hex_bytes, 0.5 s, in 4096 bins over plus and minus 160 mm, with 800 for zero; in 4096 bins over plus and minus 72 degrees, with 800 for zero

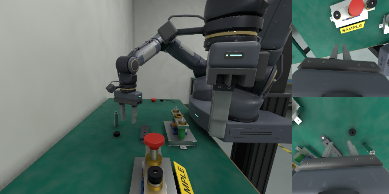R -71 230 547, 0 100 0, -86 0 51, 46. L 115 97 208, 0 100 0, 37 0 93, 15. Base. Camera 314, 0 23 97, 100 -1 0

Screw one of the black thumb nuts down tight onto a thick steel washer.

8D7A5C9C97FF7F869B940800800800800800800DDA800800800
